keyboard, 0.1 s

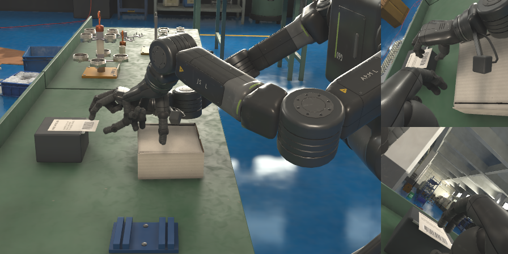R -209 463 1182, -75 66 -3, -66 -75 -3, 34, tips 15 22 124, 23 71 125, 6 71 125, -10 40 66, -21 39 60. L -75 420 1028, 0 100 0, 59 0 -80, 80, tips 15 1 124, 24 -95 125, 6 -94 125, -10 -40 66, -21 -39 59. Base. Camera 548, 1 37 93, 100 -3 0

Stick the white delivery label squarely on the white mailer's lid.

R> a3 f2 w1 x6 thumb 0 3 0 index 0 -3 0 middle 0 -3 0 L> x8 thumb 0 -3 0 index 0 3 0 middle 0 3 0
